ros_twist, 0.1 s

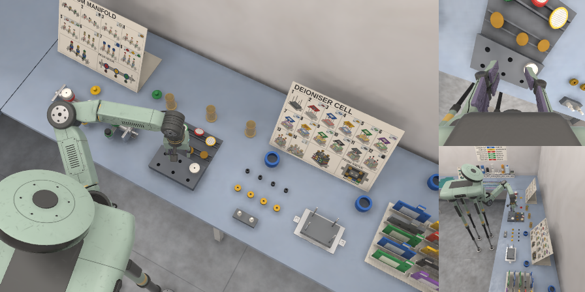R 559 -168 113, 0 1 -100, 18 -98 -1, 52. Base. Camera -63 -516 1771, 38 12 -92, 25 -97 -2

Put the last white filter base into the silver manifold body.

twist: {linear: {x: -0.038, y: -0.144, z: -0.087}, angular: {x: 0.01, y: 0.02, z: -0.03}}
gripper: {position: 0.052}
cmd_vel: {linear: {x: 0.000, y: 0.000}, angular: {z: 0.00}}
